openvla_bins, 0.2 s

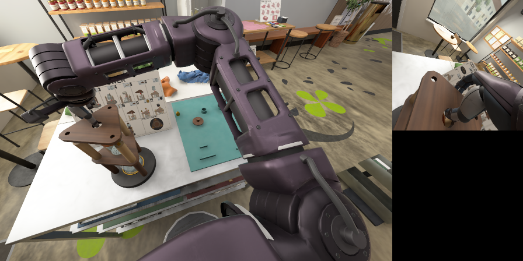R -308 -31 380, -3 58 81, -83 -47 31, 40, tips 13 14 105, 20 66 105, 6 67 105, -8 35 47, -18 35 43. Base. Head -28 52. Camera 1396, 0 -62 -78

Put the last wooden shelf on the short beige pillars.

128 132 134 128 129 128 79 128 128 128 128 128 128 128 128 128 128 128 128 128 128 128 128 128 128 128 128
